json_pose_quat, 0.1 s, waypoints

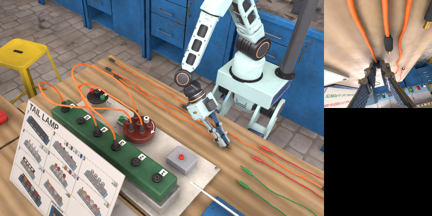R 391 120 23, 0 71 -70, -100 0 0, 14. Base. Camera 1143 438 905, -57 -47 -68, -65 76 2
{"arm": {"position": [0.391, 0.120, 0.023], "rotation": [0.271, -0.653, 0.652, 0.273], "gripper": 0.014}, "base": [0.000, 0.000, 0.000]}

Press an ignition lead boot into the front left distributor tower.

{"arm": {"position": [0.410, 0.099, 0.103], "rotation": [0.152, -0.725, 0.649, 0.173], "gripper": 0.000}}
